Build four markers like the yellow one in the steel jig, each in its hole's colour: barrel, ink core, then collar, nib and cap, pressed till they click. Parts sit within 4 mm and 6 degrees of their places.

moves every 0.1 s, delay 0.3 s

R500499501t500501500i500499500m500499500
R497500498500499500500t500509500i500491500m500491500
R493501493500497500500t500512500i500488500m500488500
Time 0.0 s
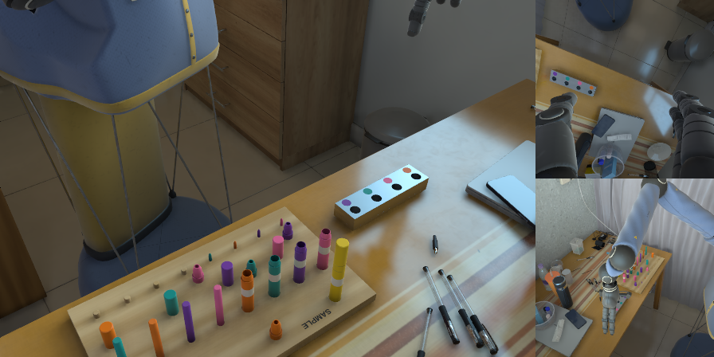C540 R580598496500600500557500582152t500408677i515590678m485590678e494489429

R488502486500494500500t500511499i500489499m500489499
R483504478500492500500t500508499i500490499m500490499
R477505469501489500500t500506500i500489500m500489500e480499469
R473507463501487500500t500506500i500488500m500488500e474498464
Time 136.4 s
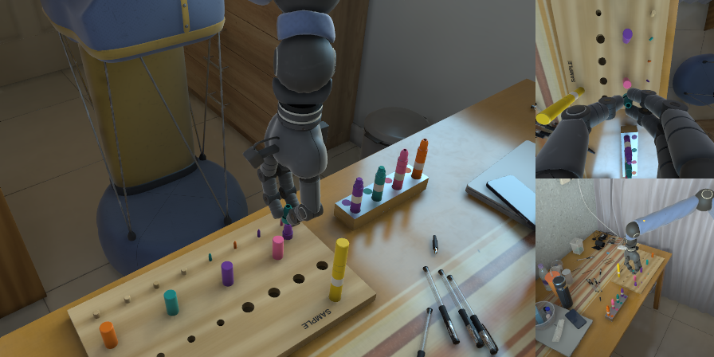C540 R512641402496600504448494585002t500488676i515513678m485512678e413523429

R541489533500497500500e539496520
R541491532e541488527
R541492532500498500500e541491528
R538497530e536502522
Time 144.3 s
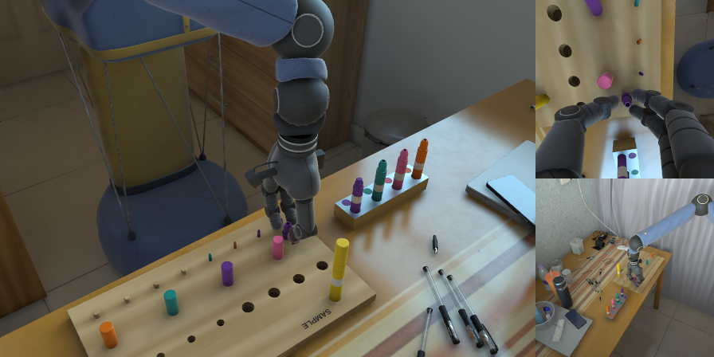C540 R510661411497600505458494591015t500481677i515519678m485518678e413532426

Rt500505500i500496500m500495500
Rt500500499i500495500m500499500
Rt500501499i500499500m500499499
R501495501t500505498i500498499m500497498
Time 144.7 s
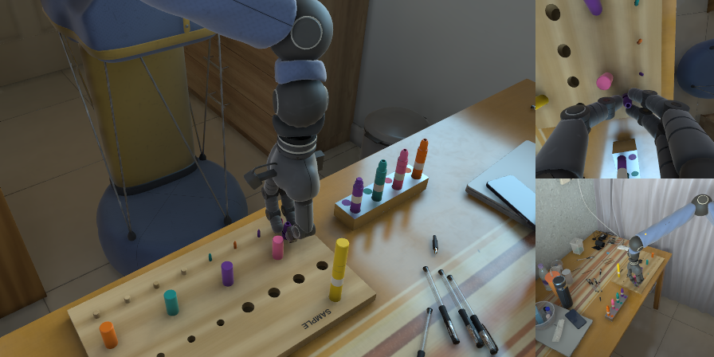C540 R510662411497600505458495591004t500487677i515514678m485512678e413532426

R502489502t500506498m500496499
R507478505500499500500m500497499
R514468508500497500500t500503499
R526463513500495500500
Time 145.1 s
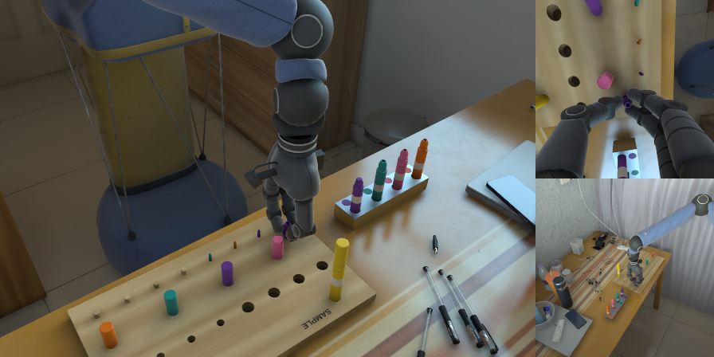C540 R511661411497600505458495591002t500488676i515513678m485511678e413532426

R536463517500493501500
R542467520500492501500
R543470521500492500500e541486524
R540476520500494500500
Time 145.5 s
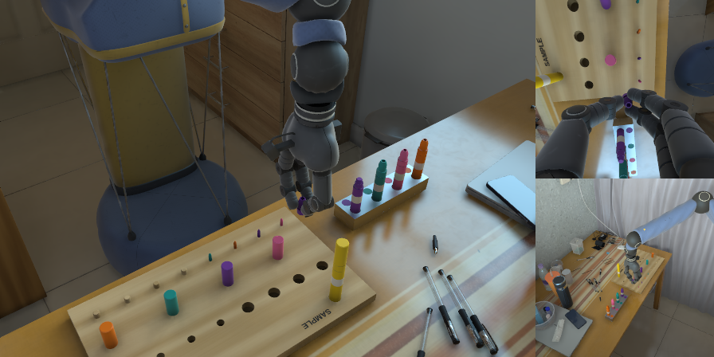C540 R519648415497600505453495588002t500488676i515513678m485511678e416525429

R535483517499495500500
R526494512
R516503508
R507506505
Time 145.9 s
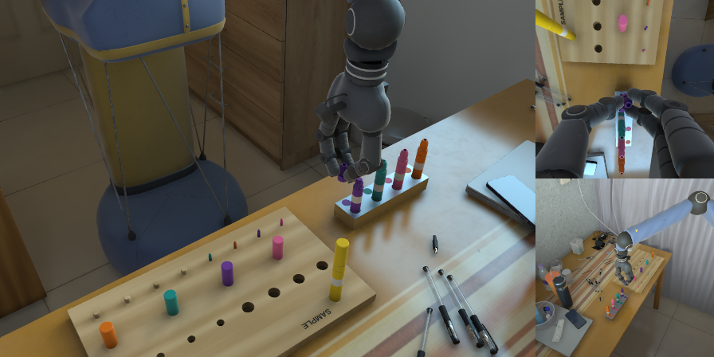C540 R536637423496600504445494583002t500488676i515513678m485511678e433519439

R502504502
R500501501
R500500501
hold
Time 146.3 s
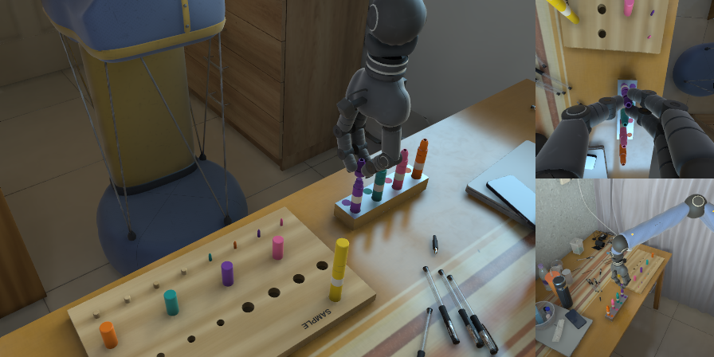C540 R542638426496600504443494582002t500488676i515513678m485511678e440520443

hold
Ri500497498
hold
hold
R500499502
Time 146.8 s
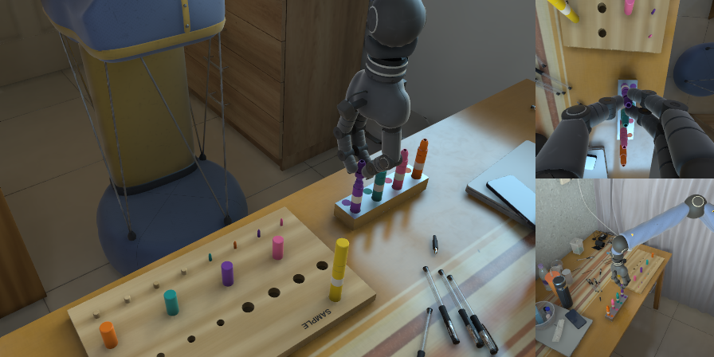C540 R542638426496600504443495582002t500488676i515513678m485511678e440520443

hold
hold
hold
R501500501
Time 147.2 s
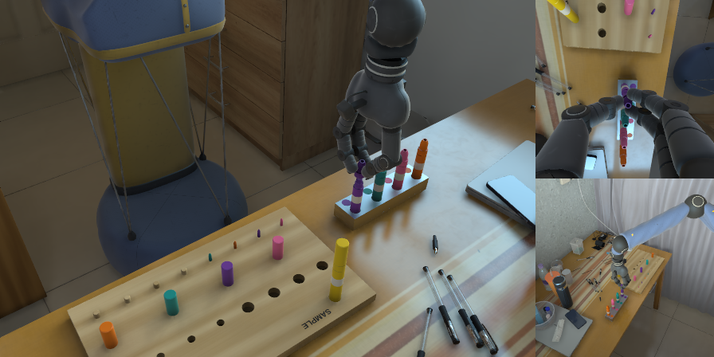C540 R542638426496600504443495582002t500488676i515513677m485511678e440520443

R501502501
R501505502
R501506502
R500506502
R500505501
R500505501
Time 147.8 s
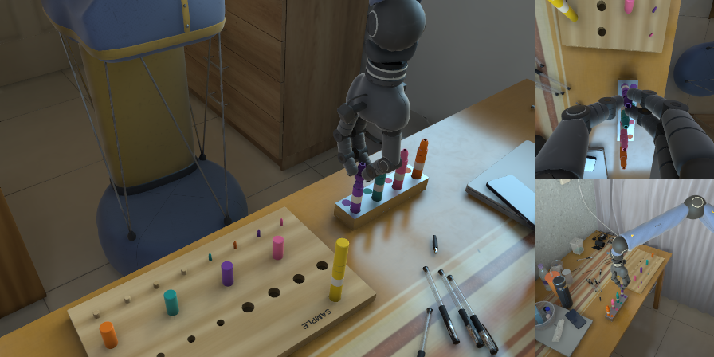C540 R543640426496600504443495582002t500488676i515513677m485511678e441521442

R500506501
R500508501
R500510501t500503499i500497500m500497499
R501510501
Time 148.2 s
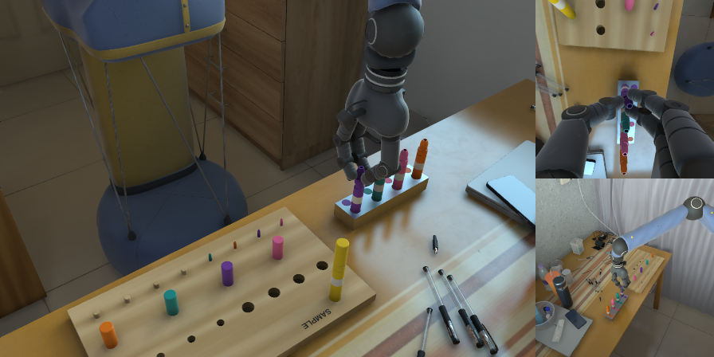C540 R543642426496600504443495582001t500489676i515513677m485511678e441523442

R500507502i500499500m500499500
R500509502i500498500
R500509502t500504499i500497500m500498500
R500509502
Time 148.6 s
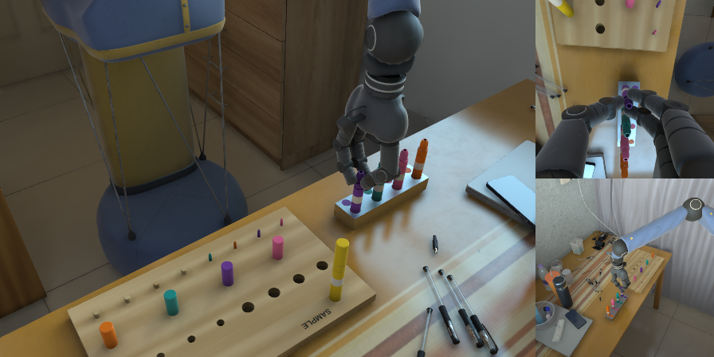C540 R543645426496600504443495582000t500489676i515513677m485510677e441525441

hold
Rm500498500
hold
hold
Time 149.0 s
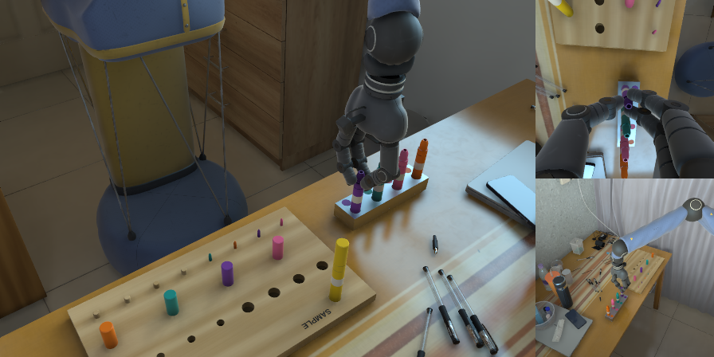C540 R543645426496600504443495582000t500488676i515513677m485509677e442525441

R500506502
R500503502
R500501502t500500499i500501500m500502500
R499499502t500491500i500508501m500510501
Rt500486501i500512501m500515501
Rt500487501i500512501m500515501
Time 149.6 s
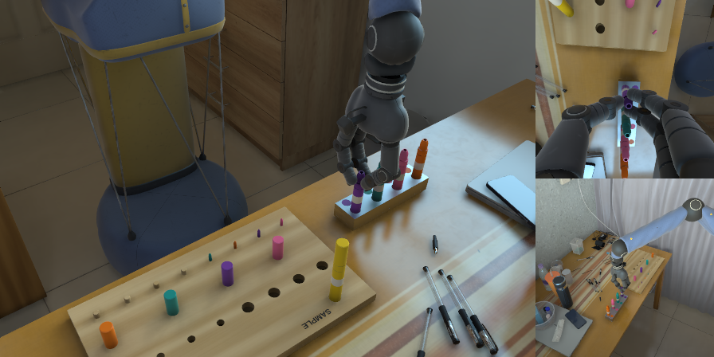C540 R543645426496600504443494582000t500488676i515513677m485510677e442525442

Ri500510500m500513500
Ri500504500m500505500
Ri500501500m500501500
Ri500499500m500498500
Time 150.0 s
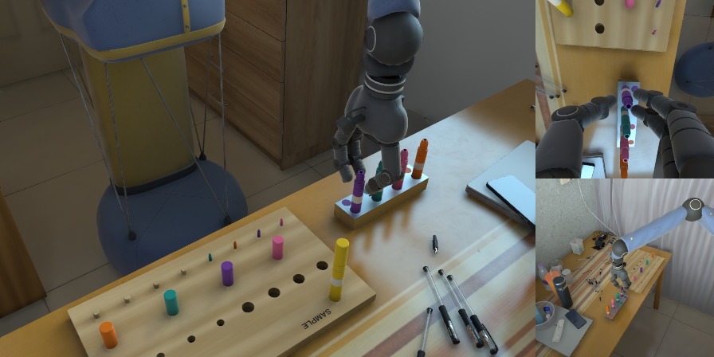C540 R543645426496600504443495582027t500475677i515524678m485524678e441525441

R501498502
R501495502i500499500
R500490501
R500482501
R498476501t500505500i500496500m500497500
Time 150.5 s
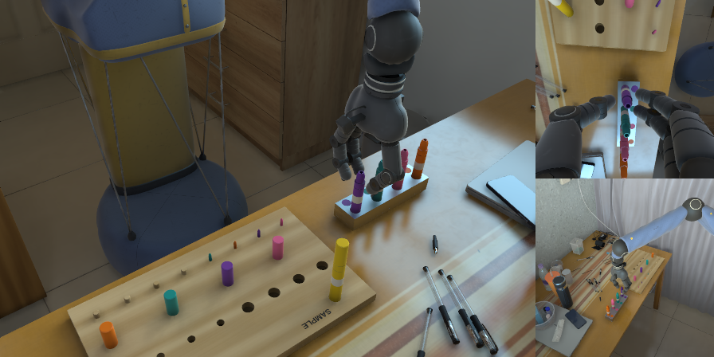C540 R543645426496600504443495582030t500473677i515526678m485526678e441525441

R488479497i500495500m500496500e491487500
R477487493t500506500m500496500
R464497488t500505500i500495500m500496500
R456504485501500499500i500495500m500496500
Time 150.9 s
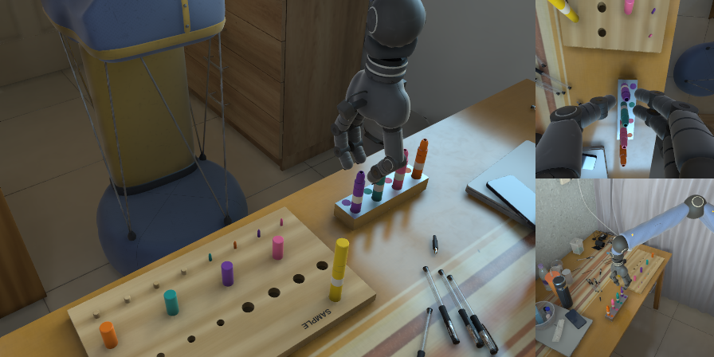C540 R542637426496600504443495582026t500476677i515524678m485524678e440521442

R452509483m500496500
R451511484t500502499i500499500m500499500e456504481
R452513485500500499500t500505498i500498499m500498499e457503484
R452514485t500500499i500499500m500498500
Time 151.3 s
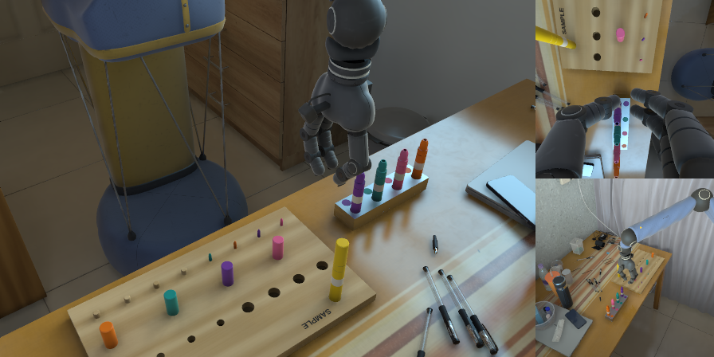C540 R526637420497600504443495582015t500481677i515518678m485519678e426518436

R452517484t500499501
R455519485500500500500m500499501
R462522487t500499501
R471523491500500500500
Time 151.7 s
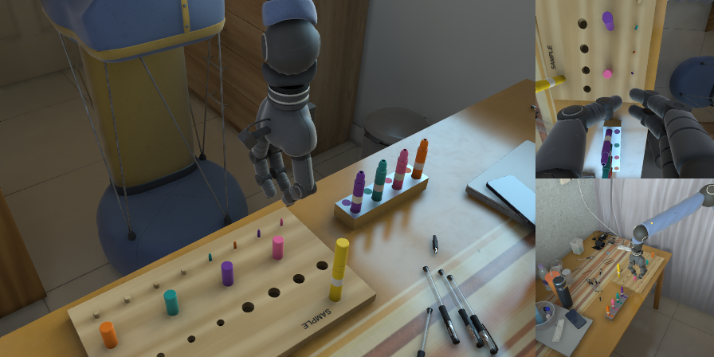C540 R505643412499600504443496582011t500484676i515517678m485517677e406518429

R483520495
R492516498
R498510500e502506498
R500504502
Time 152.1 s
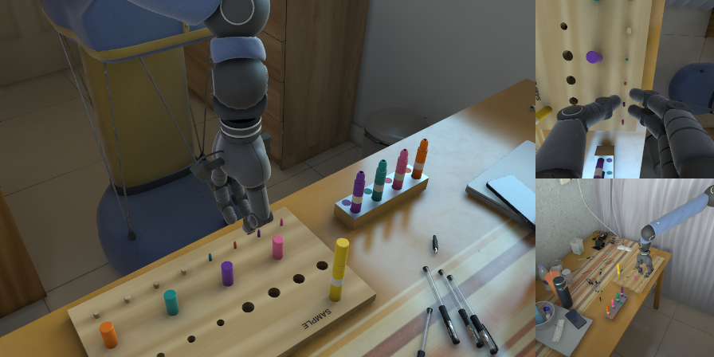C540 R490653407499600504443496582012t500482677i515517678m485517678e391524424

R500500502
R500500501
hold
hold
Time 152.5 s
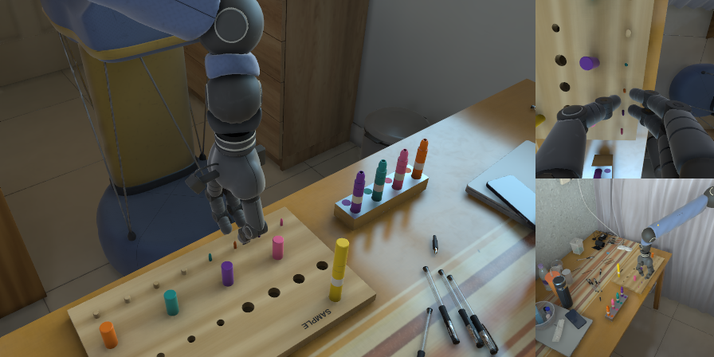C540 R489657406499600504443496582012t500482677i515517678m485516678e390526423

hold
hold
hold
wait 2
R500502502
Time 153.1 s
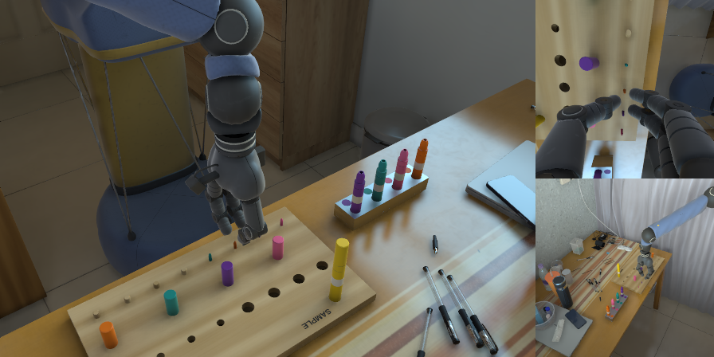C540 R489658406499600504443496582012t500482677i515517678m485516678e390526423

R500505502
R500508502
R500508501
R500507501
R500505501t500505500i500496500m500495500
hold
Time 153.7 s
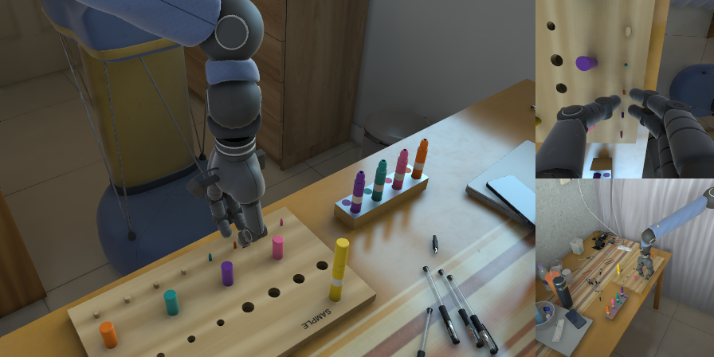C540 R489660406499600504443496582012t500482677i515517678m485516678e391528422

R500500502t500505500i500495500m500494500
Rt500505500i500495500m500494500
Rt500505500i500495500m500495500
R500499501i500495500
